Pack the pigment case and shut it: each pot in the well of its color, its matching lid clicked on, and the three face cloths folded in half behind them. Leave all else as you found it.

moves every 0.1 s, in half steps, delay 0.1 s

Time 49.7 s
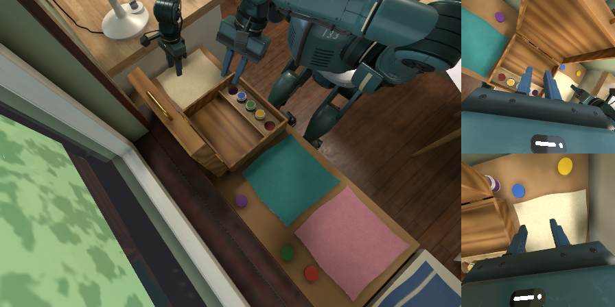C569 R427671401480597483436500577046e456617482 L484621348460588474416477549024e571576324

L470474483507466512500
L467476483510470517500
L465478481510472520500
L461480482509472521500
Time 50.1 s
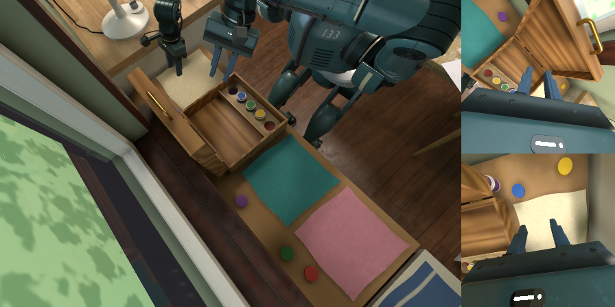C569 R427671401480597483436500577046e456617482 L477615344459586468409466525024e567575328

L458482481509472521500
L458484481511472522500
L455488481511472522500
L454490479511472522500e477502520
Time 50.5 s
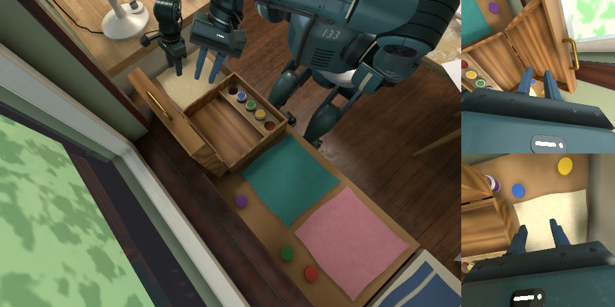C569 R427671401480597483436500577046e456617482 L469611340454582466413451502024e564575331

L453492481510472523500
L453492481510472523500
L453494478510472520500
L453492478510472520500
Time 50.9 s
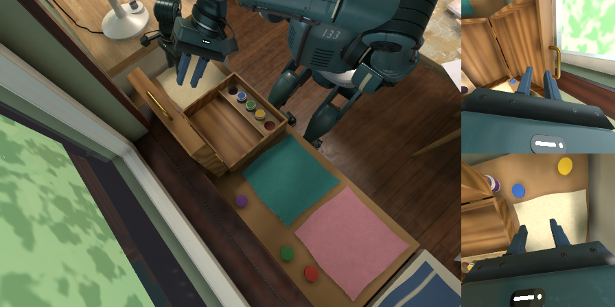C569 R427671401480597483436500577046e456617482 L458609336449577462424439479024e558576335

L455494481510474520500
L461494485509476518500
L469494486506482515500
L477496490504486512500
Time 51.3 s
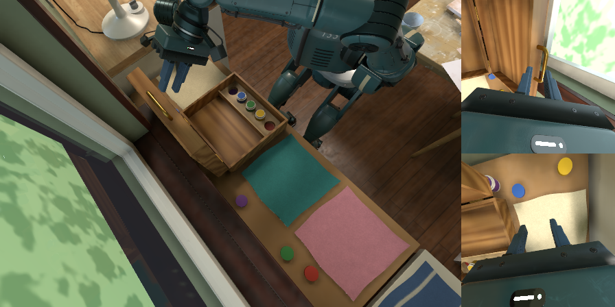C569 R427671401480597483436500577046e456617482 L449608332446573457439432460024e551580338

L488498494
hold
hold
hold
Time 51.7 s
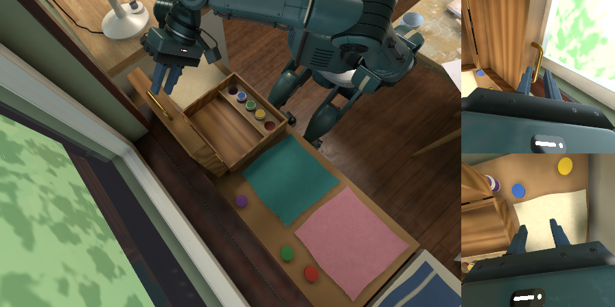C569 R427671401480597483436500577046e456617482 L446607331445571455445429455024e549581340

L490510493
L482522486
L480530483
L480526483
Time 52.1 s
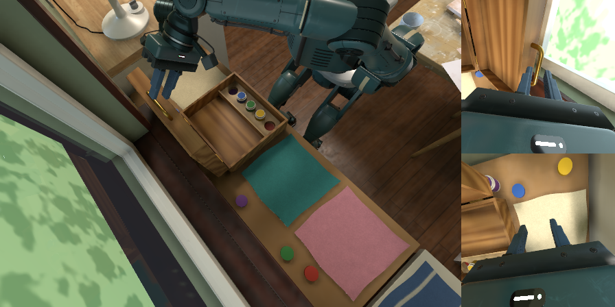C569 R427671401480597483436500577046e456617482 L443610329445571455445429455024e547583339

L484522485
L486520488
L491512492
hold
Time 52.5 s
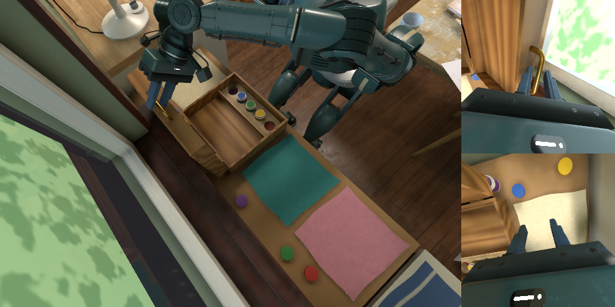C569 R427671401480597483436500577046e456617482 L440615326445571455445429455024e544586338

L500500500
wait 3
L500500500500500500496
hold
L500500500500500500496
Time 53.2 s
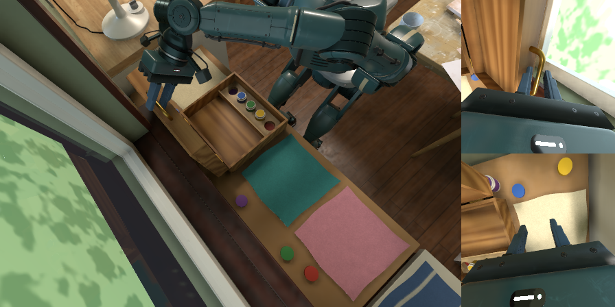C569 R427671401480597483436500577046e456617482 L440615326445571455445429455020e543586338

L500500500500500500496
hold
L500500500500500500496
hold
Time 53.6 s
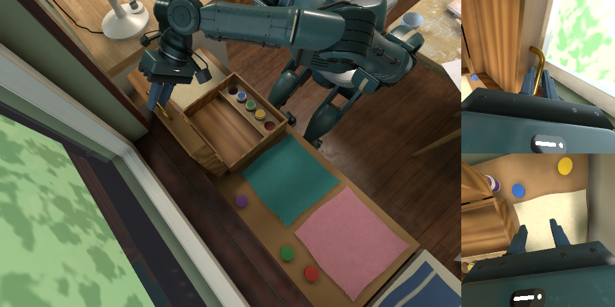C569 R427671401480597483436500577046e456617482 L440615326445571455445429455012e543586338

L500500500500500500497
hold
L500500500500500500497
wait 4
L512496509503500498500
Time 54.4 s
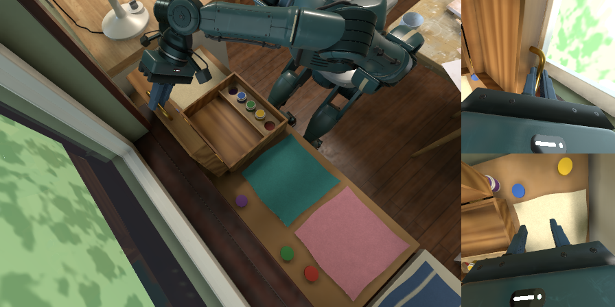C569 R427671401480597483436500577046e456617482 L440615326445571455445429455010e543586338

L523496520505500494500
L535494529508500491500
L542496536509500488506
L547500539510498487500
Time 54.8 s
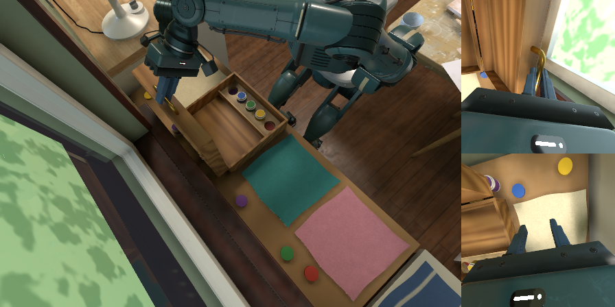C569 R427671401480597483436500577046e456617482 L445614330449575458442434452010e546584338

L553502543512500486500e525478503
L556506548514500485500e527478502
L560512550514500482500e524482499
L561516551515500481500
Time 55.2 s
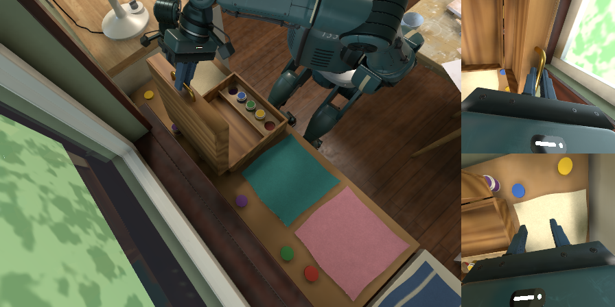C569 R427671401480597483436500577046e456617482 L457615340457583465436445447010e552580338

L561522551514500482500
L561526551514500482500
L560532550514500482500
L557534549512500483500
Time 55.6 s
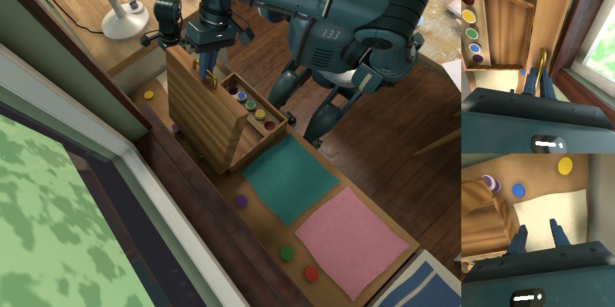C569 R427671401480597483436500577046e456617482 L471619351469591474430460441010e557577337

L555538546512502486500
L550540543510502487500e515492494
L546540538509502488500
L540538533507502490500
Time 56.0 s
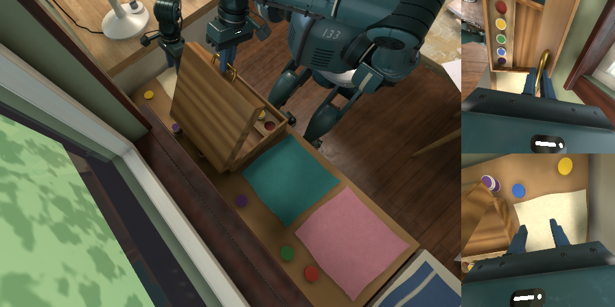C569 R427671401480597483436500577046e456617482 L483627361478596482426471439010e561575334

L533536527506502491500
L527532522506500491500
L522526519505500494500
L512516509502502496500
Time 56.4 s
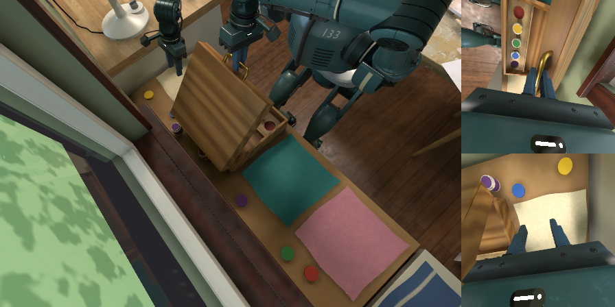C569 R427671401480597483436500577046e456617482 L490634367484598487425479437010e562575333

hold
hold
hold
L508510507500502497500
L520522517504502495500
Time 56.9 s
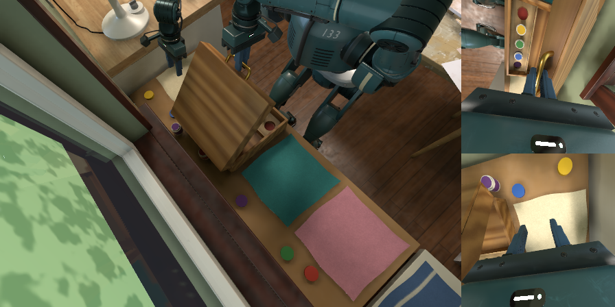C569 R427671401480597483436500577046e456617482 L491635368485598488425481437010e562575333

L527530522505502494500
L528534524505502494500
L532540526506502491500e498502501
L533546527506502491500
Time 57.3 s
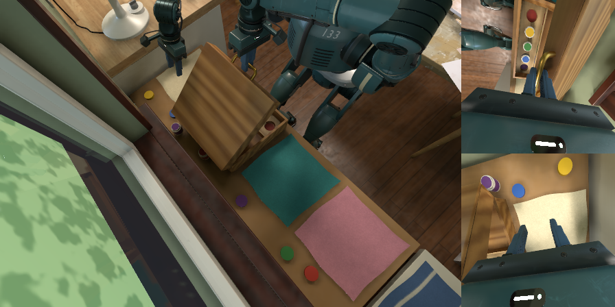C569 R427671401480597483436500577046e456617482 L497642373489599491424486437010e562575332

L533554527505502494500
L532558526504502495500
L531560524502502496500
L528564524502502496500
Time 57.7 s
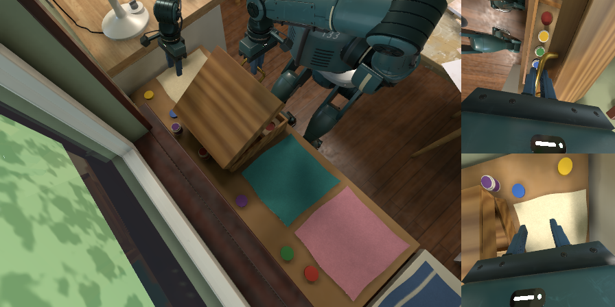C569 R427671401480597483436500577046e456617482 L504653378493600495424491436010e561576332

L527566522504502495500e477508513
L525564519504502495500
L520564517502502496500
L518560514502502496500
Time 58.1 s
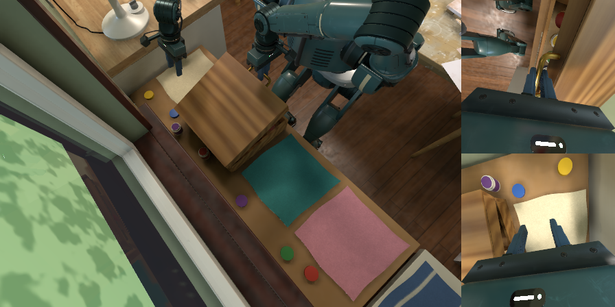C569 R427671401480597483436500577046e456617482 L509668383496600497423495436010e556578334

L514554512502502496500
L512550509502502496500
L510542507502502496500
L508532507502502496500
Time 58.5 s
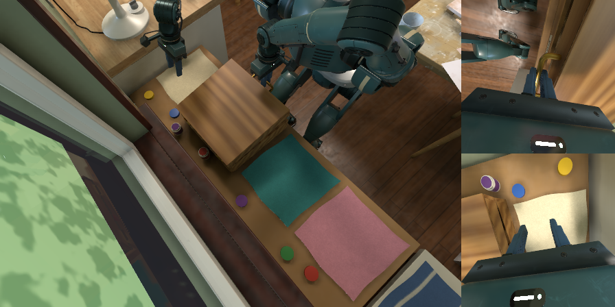C569 R427671401480597483436500577046e456617482 L512681385498600499423497436010e550581337

L505518504
hold
hold
hold
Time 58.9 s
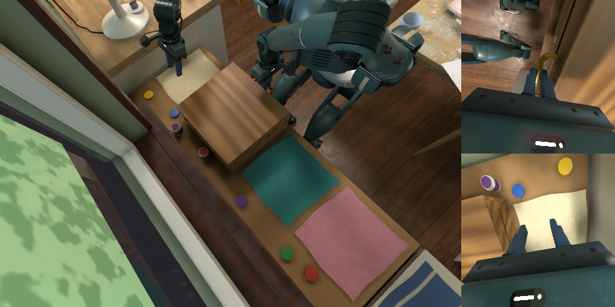C569 R427671401480597483436500577046e456617482 L513686386499600499424499436010e547583338

L500504500
L499510498
L499510498
L499510498500502497500
L499510498e494504505
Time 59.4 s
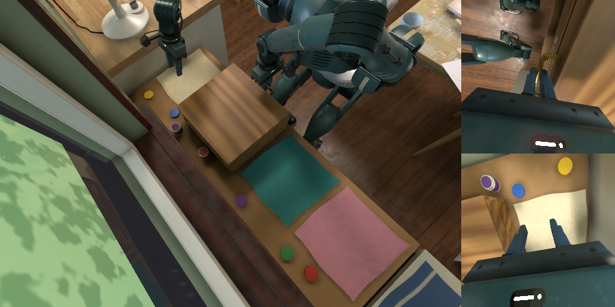C569 R427671401480597483436500577046e456617482 L513687386499600500423499436010e546584338

L499506498
L498504497
hold
hold
R487512482502500499510 L499502498
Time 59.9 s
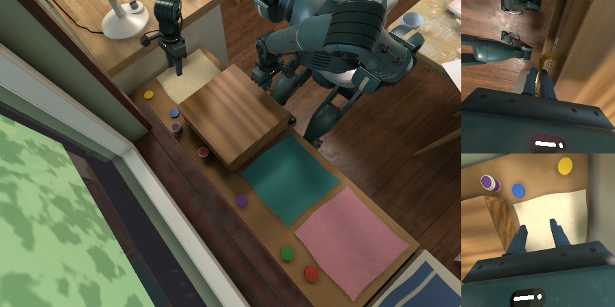C569 R427671401480597483436500577046e456617482 L513688386500600500423500436010e546584339

R473524465503500498500 L500500500
R465530454503500498500
R460532450503500498500
R460532447502500496500
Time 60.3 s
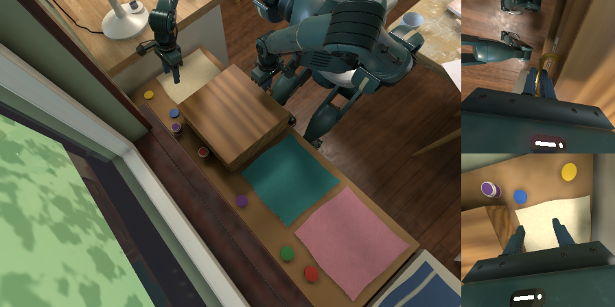C569 R422675394482597485436500577056e453617474 L513688386500600500423500436010e546584339

R460534447502500496500
R463534445502500496500e487506427
R469532443503500498500
R486530438503500498500
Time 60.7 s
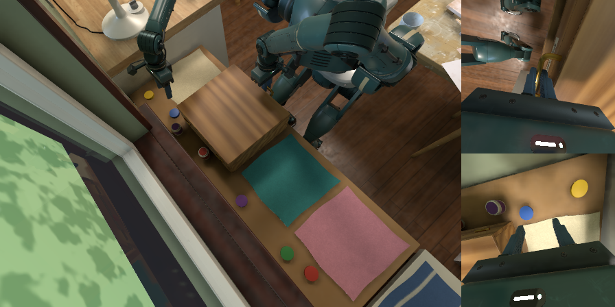C569 R413683383485598487436500577056e449618458 L513688386500600500423500436010e546584339

R504528436
R524522436
R537518439
R542516443
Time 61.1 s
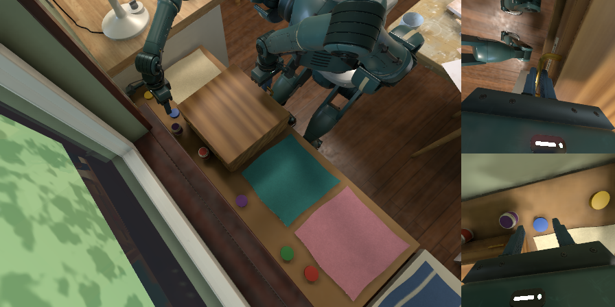C569 R414689369487599489436500577056e448620443 L513688386500600500423500436010e546584339

R540514447
R535510456e508498461
R526508468e507496470
R514504482
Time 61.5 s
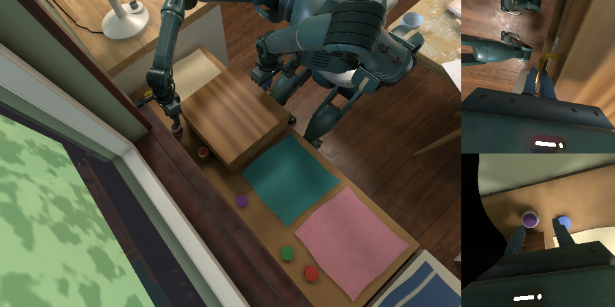C569 R422692358487598489436500577056e450621434 L513688386500600500423500436010e546584339

hold
hold
hold
hold
R496512498
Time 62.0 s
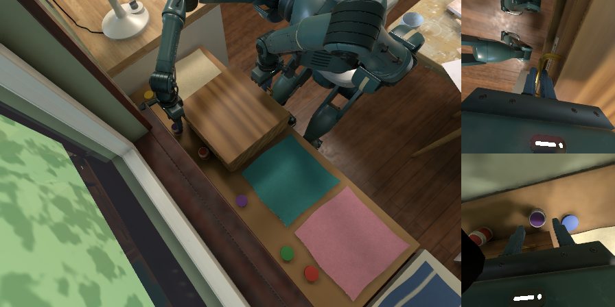C569 R424692355487598489436500577056e450621432 L513688386500600500423500436010e546584339

R494526495
R494530495
R494528495
R495526496
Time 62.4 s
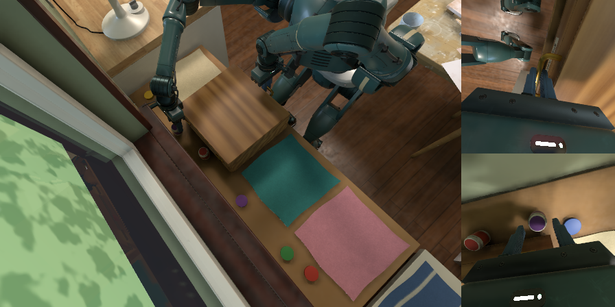C569 R423696355487598489436500577056e450623430 L513688386500600500423500436010e546584339

R496520495
R498512497
hold
hold
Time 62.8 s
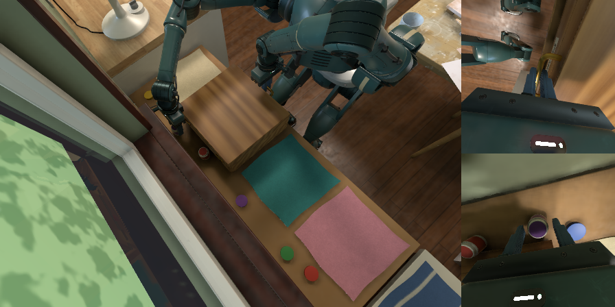C569 R422701354487598489436500577056e450626429 L513688386500600500423500436010e546584339

hold
R500498500500500500474
hold
hold
hold
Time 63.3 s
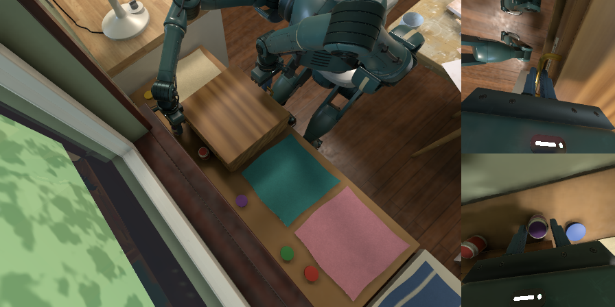C569 R422701354487598489436500577043e450626429 L513688386500600500423500436010e546584339

hold
hold
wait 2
R500484503500500500490
R498470507
